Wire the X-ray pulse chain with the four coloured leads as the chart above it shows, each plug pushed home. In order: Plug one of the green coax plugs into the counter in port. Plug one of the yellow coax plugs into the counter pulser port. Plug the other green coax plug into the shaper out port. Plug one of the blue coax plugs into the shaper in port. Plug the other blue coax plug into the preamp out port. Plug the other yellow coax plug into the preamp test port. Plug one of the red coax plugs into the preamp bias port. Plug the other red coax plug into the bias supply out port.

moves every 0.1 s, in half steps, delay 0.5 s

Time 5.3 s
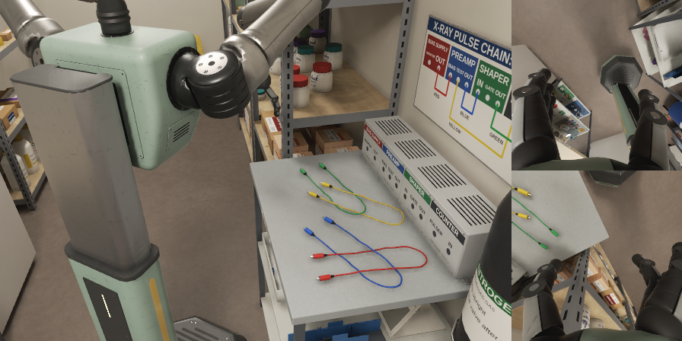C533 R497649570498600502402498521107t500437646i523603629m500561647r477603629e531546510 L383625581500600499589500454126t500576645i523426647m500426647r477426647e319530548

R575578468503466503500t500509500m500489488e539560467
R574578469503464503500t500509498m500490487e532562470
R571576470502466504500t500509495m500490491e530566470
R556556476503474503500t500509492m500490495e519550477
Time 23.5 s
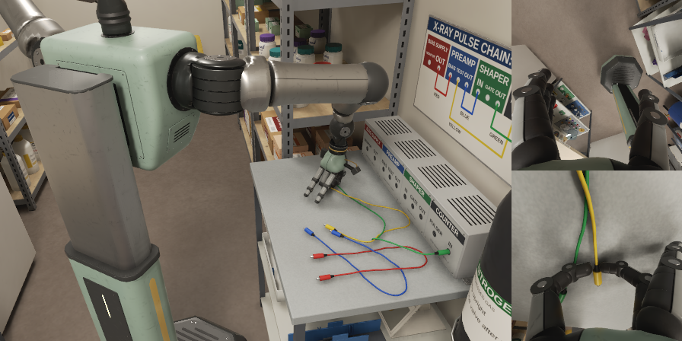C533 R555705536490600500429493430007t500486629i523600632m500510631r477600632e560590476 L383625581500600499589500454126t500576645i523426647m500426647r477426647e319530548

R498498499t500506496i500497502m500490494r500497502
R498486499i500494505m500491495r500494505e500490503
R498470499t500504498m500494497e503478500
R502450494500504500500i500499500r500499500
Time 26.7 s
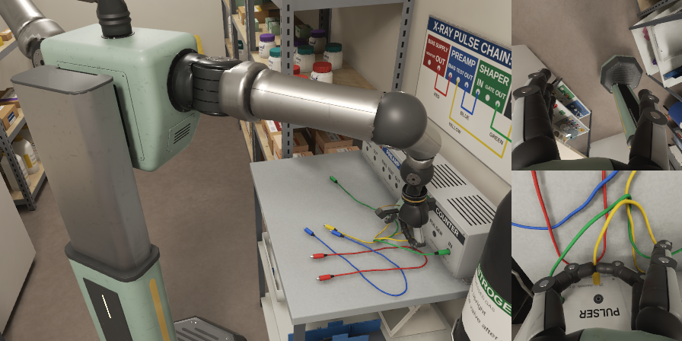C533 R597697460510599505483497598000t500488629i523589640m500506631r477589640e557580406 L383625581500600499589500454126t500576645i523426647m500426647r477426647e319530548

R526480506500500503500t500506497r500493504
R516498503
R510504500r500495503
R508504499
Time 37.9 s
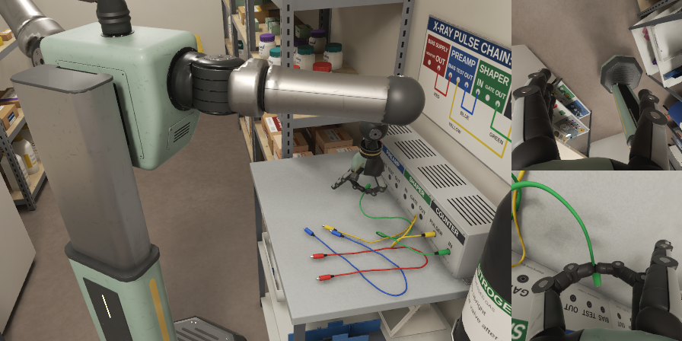C533 R576688503502599510421495562001t500488629i523589640m500506630r477586642e565583431 L383625581500600499589500454126t500576645i523426647m500426647r477426647e319530548

R539532483500520500500
R530528498
R517516501
R504506501
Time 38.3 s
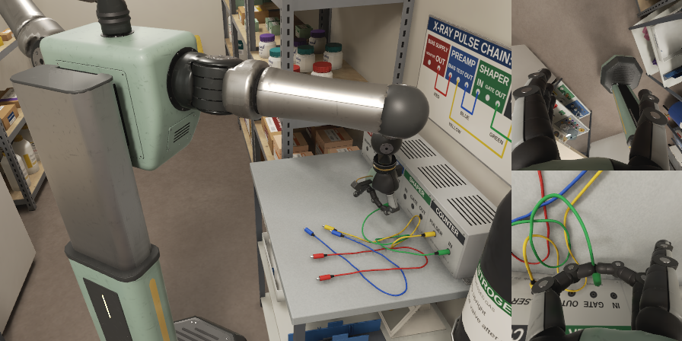C533 R584689483508599507465496594001t500488629i523589640m500506630r477586642e561581416 L383625581500600499589500454126t500576645i523426647m500426647r477426647e320530548

hold
hold
hold
hold
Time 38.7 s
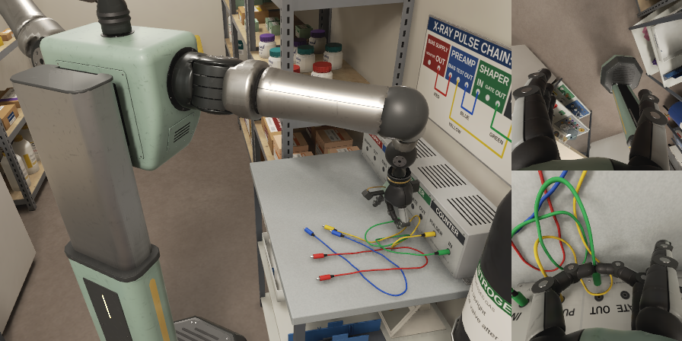C533 R593695478509599505483496599001t500488629i523589640m500506630r477586642e562582418 L383625581500600499589500454126t500576645i523426647m500426647r477426647e320530549

R505510504503500500500
R511522509506500502500
R516522513505500504500
R517514517503500503500
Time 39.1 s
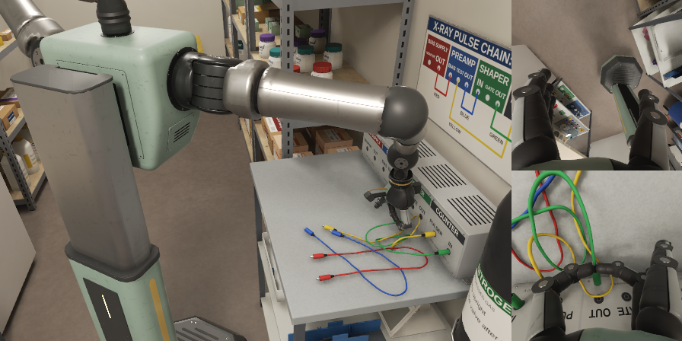C533 R594696478509599505483496598001t500488629i523589640m500506630r477586642e562583418 L383625581500600499589500454126t500576645i523426647m500426647r477426647e320530548

R514506521
R507502526e509502533
R499500530
R494496536
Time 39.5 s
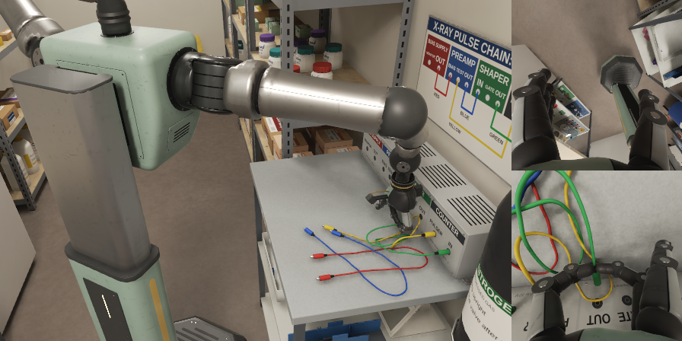C533 R596700479508599508483494598001t500488629i523589640m500506630r477586642e562583420 L383625581500600499589500454126t500576645i523426647m500426647r477426647e320530548

R491498534
R491498534
R488498534
R483496530
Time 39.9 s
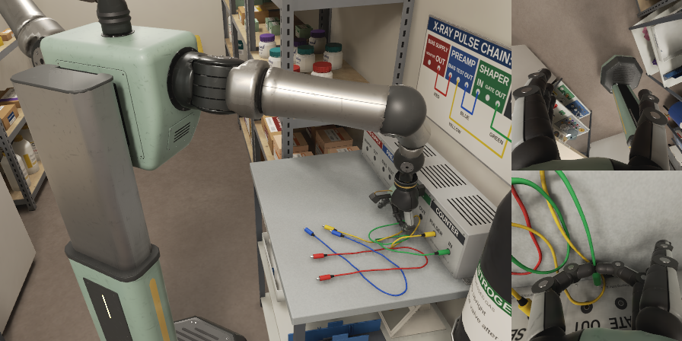C533 R599701486508599509483493598001t500488629i523589640m500506630r477586642e564585427 L383625581500600499589500454126t500576645i523426647m500426647r477426647e320529548

R470492515
R463486495
R473478470
R491472451
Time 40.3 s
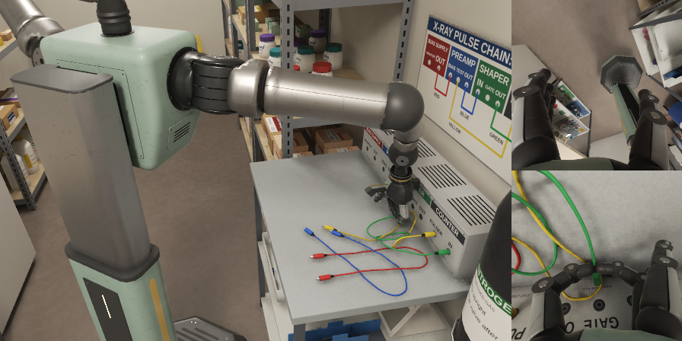C533 R597702493508599509483493598001t500488629i523589640m500506630r477586642e565586433 L383625581500600499589500454126t500576645i523426647m500426647r477426647e320529548

R502476443498500499500
R511486445
R513496452497500497500
R513500459494500498500
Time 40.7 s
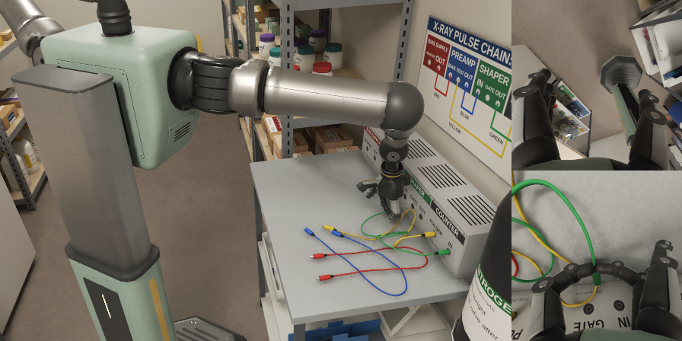C533 R591699493508599508483493598001t500488629i523589640m500506630r477586642e565585429 L383625581500600499589500454126t500576645i523426647m500426647r477426647e319530548

R507500475
R503500490
hold
hold
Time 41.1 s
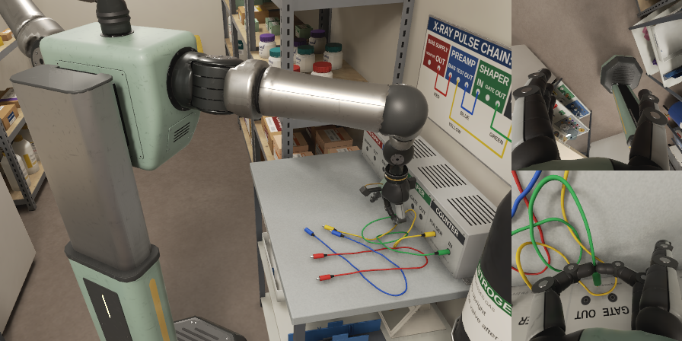C533 R592696483509599508483494598001t500488629i523589640m500506630r477586642e563583421 L383625581500600499589500454126t500576645i523426647m500426647r477426647e319529548

hold
hold
hold
R497496497
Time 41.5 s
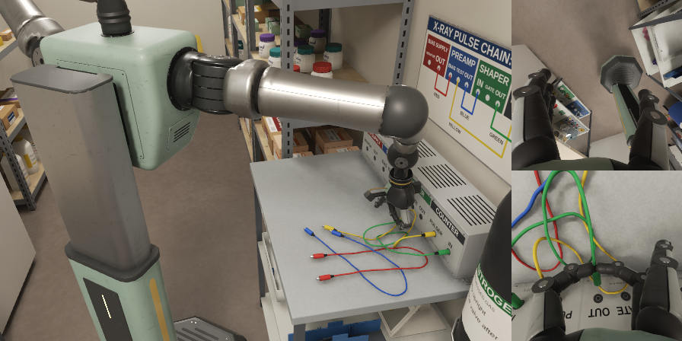C533 R594696478509599505483496598001t500488629i523589640m500506630r477586642e562582419 L383625581500600499589500454126t500576645i523426647m500426647r477426647e320529549

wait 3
R516486503499500504500
R532476502499500507500
R527484504
R517498504500500503500
R509504502
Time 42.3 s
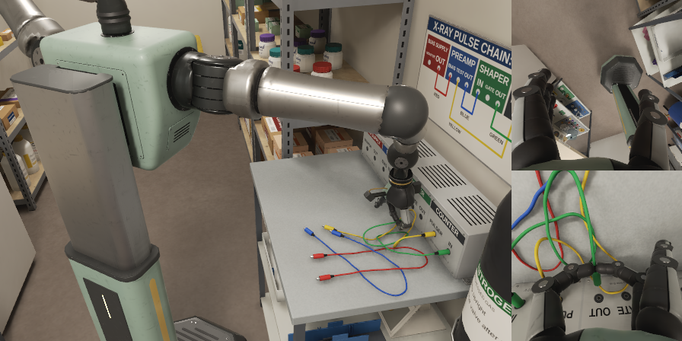C533 R594696478509599505483496598001t500488629i523589640m500506630r477586642e562582418 L383625581500600499589500454126t500576645i523426647m500426647r477426647e320529549

R506504499
R506500499
R506498499500500497500
R506496502500500490500
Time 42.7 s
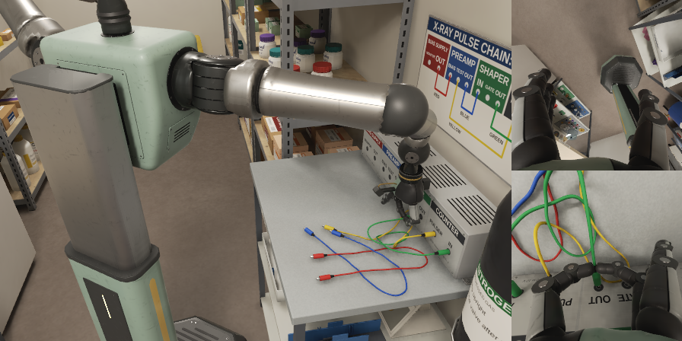C533 R599694479506600505483496598001t500488629i523589640m500506630r477586642e563582421 L383625581500600499589500454126t500576645i523426647m500426647r477426647e320529549

R506496505503502484500
R509494505
R515494504502500494500
R516494505
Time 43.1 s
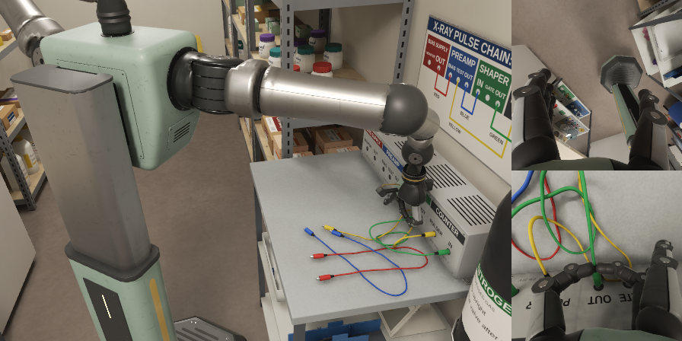C533 R601694479505600505483496598001t500488629i523589640m500506630r477586642e563583422 L383625581500600499589500454126t500576645i523426647m500426647r477426647e320529548

R518492507
R516492505
R517494501
R514496499
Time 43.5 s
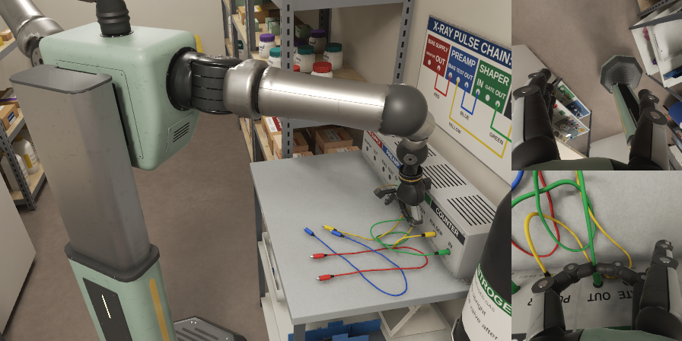C533 R602694479513599505483497599001t500487629i523589640m500506630r477586642e563583421 L382625581500600499589500454126t500576645i523426647m500426647r477426647e320529549

R510498500
R504498501
R498498499
R494498498
